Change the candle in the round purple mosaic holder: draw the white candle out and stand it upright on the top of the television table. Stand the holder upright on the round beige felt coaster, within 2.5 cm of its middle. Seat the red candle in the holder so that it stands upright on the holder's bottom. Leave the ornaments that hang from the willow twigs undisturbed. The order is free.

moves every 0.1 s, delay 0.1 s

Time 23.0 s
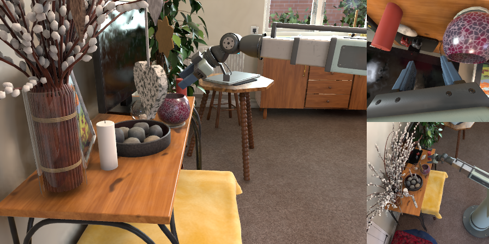C520 R500560533426560529489532406060e565527506

R516499527489514507500
R516500529489514507500
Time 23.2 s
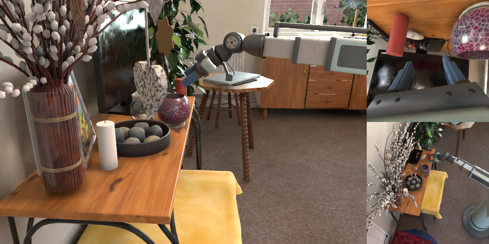C520 R502560537426560531481525405068e567527508

R513501530490513507500
R510502529491512506500
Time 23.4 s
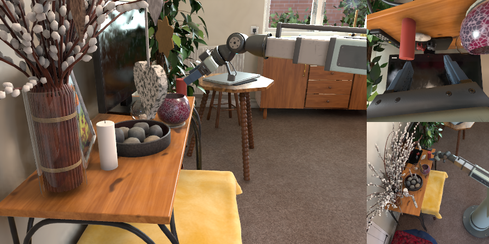C520 R506560544426559534470515406068e570528512

R507502526492510505500
R504502520494507504500
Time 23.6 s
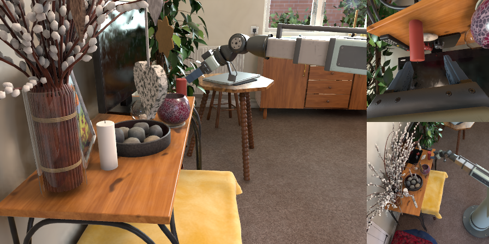C520 R508560550427558536460507408068e571528516

R502501512497504502500
hold
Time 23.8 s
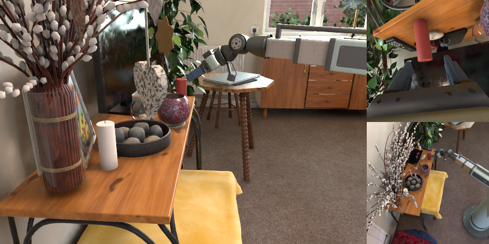C520 R509561556427557537455500411068e572529520

hold
R500501499500500500500
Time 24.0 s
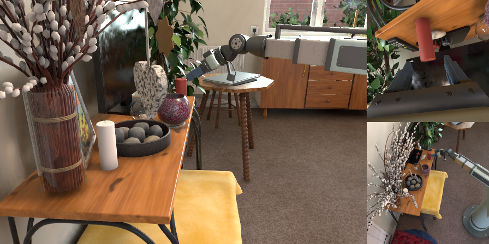C520 R509561556427557538454500411068e572529520

hold
R500500500
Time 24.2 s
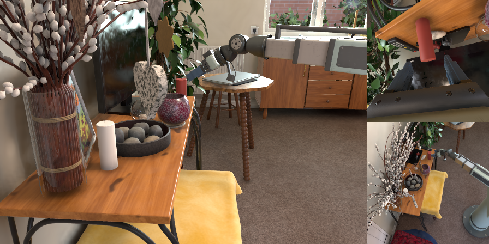C520 R509561556427557538454500411068e572529520

R496501502
R488506507
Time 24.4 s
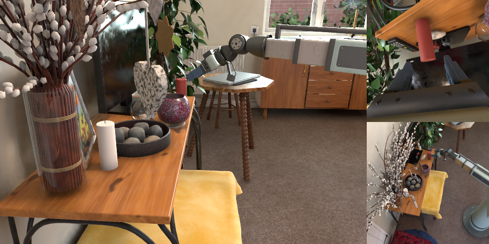C520 R509561556427557538454500411068e572529520

R480510512500500500497
R475513515
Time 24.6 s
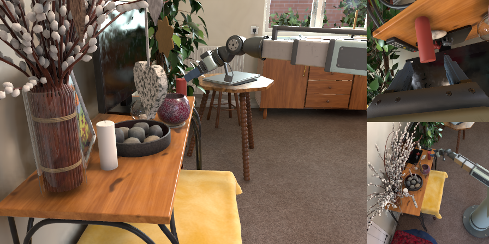C520 R504563559427557538454500411068e567531523

R477512514
R482509511500500500496
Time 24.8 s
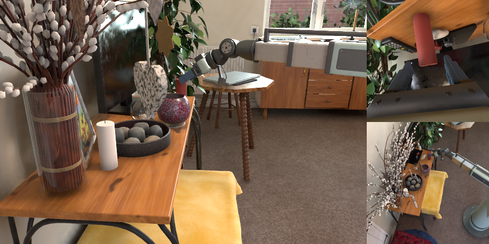C520 R499566562427557538454500411066e562534526

R488506507
R494503503
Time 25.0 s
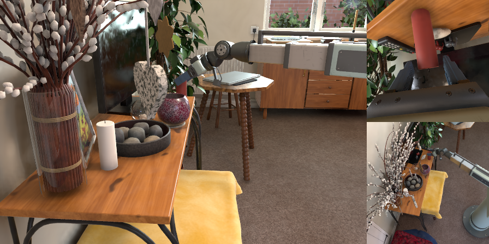C520 R496567564427557538454500411064e559535528

hold
R500500500500500500466
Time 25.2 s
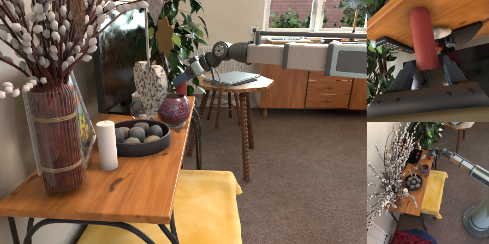C520 R496568564427557538454500411064e558535528

hold
hold
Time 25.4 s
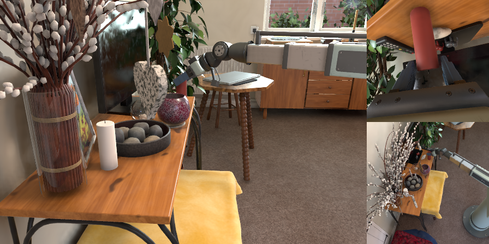C520 R496568564427557538454500411051e558535528

hold
hold
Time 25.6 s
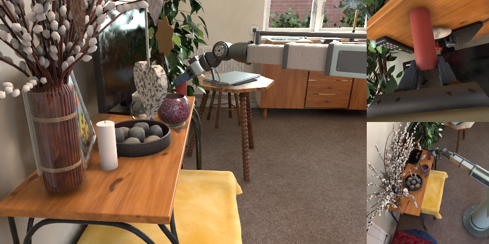C520 R496568564427557538454500411043e558535528

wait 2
R500491499
R500480498
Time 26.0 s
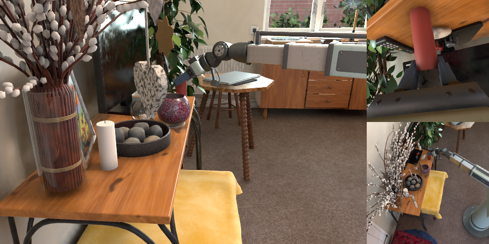C520 R496568564427557538454500411043e558535528

R499468492
R498459485500499501500
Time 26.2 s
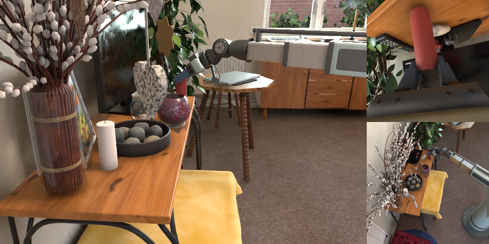C520 R496564563427557538454500411043e558531528

R496460473500498501500
R495464461500497500500
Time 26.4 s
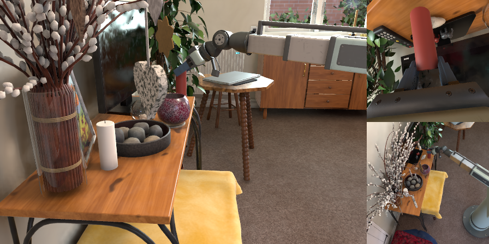C520 R495555560427557537454500411043e558524525

R493469454501497500500
R493472453501497501500
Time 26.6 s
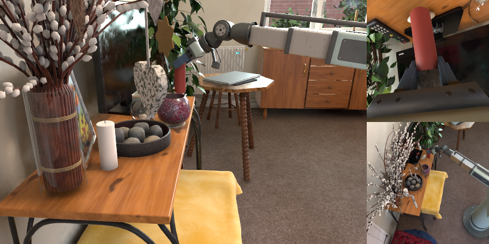C520 R494547552426557536456500410043e558517519

R493479451500496500500
R493484449500495500500
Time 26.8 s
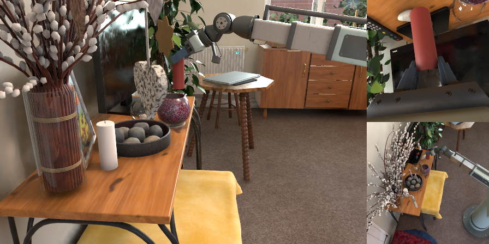C520 R493541542425557535458500409043e558512510

R492492450500495500500
R493497451500496501500
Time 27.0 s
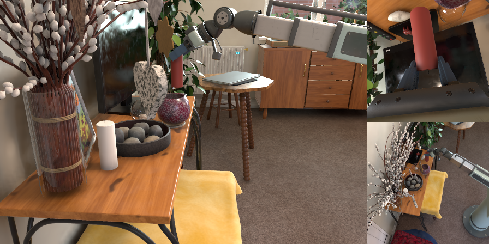C520 R492538531425557532461501408043e557509502

R494501461499497501500
R496501472500497500500
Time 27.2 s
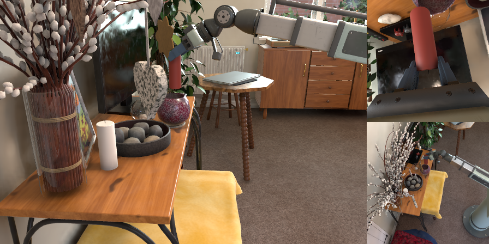C520 R490537520423557530464500407043e557509493

R498501484
R499500494500499500500
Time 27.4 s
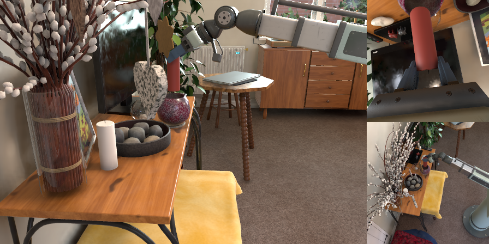C520 R489537513423557528466500406043e557509489

hold
hold
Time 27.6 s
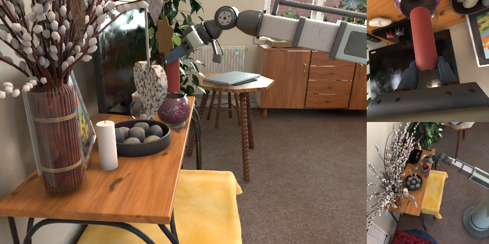C520 R489537512423557527467500406043e557509488

R500510500
R500522500
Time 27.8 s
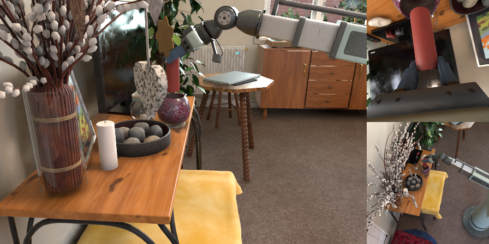C520 R489538512422557527467500406043e557511488

R501531500
R501536500
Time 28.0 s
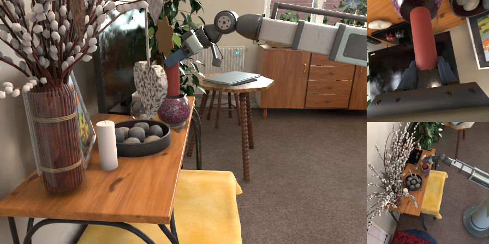C520 R489542512422557527467500406043e557513488

R500535499
R500532499
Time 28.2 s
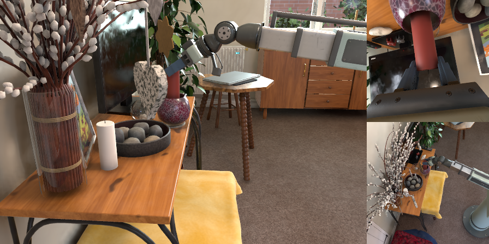C520 R489550512422557527467500406043e557520488

R501526500
R501520500
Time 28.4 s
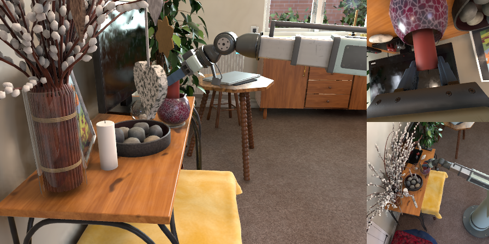C520 R489559512422557527467500406043e557529488

R500515500
R500511500
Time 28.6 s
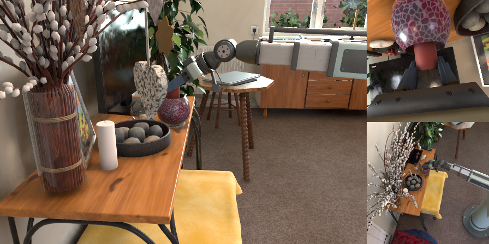C520 R489563512422557527467500406043e557531488

R500506500
hold
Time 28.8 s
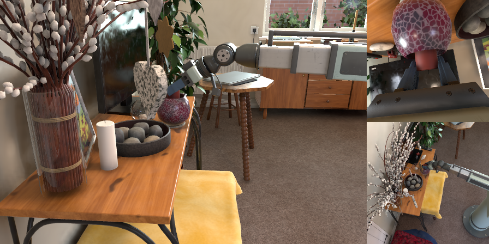C520 R489565512422557527467500406043e557532488

hold
R500501500500500500521
hold
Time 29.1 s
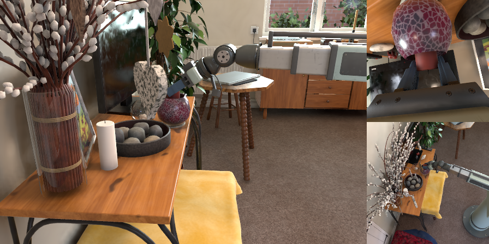C520 R489565512422557528467500406043e557533487

hold
hold
